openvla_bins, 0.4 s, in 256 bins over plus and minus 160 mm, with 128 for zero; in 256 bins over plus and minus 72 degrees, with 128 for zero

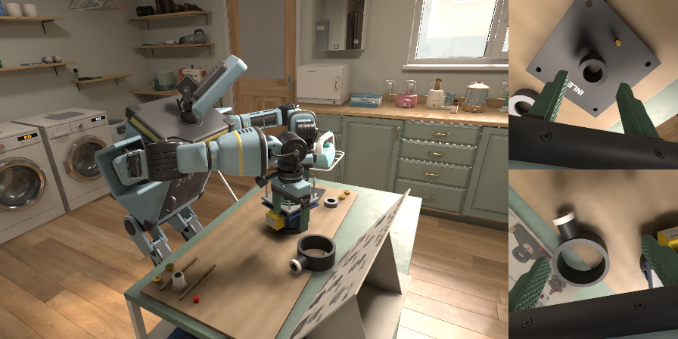R 100 135 876, 4 92 40, -57 -31 76, 104. L 207 40 1286, 5 92 40, 0 -40 92, 56. Base. Camera 633, -5 -92 -39

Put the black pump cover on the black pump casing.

164 167 137 128 131 129 255 128 128 128 128 128 128 130 128 128 128
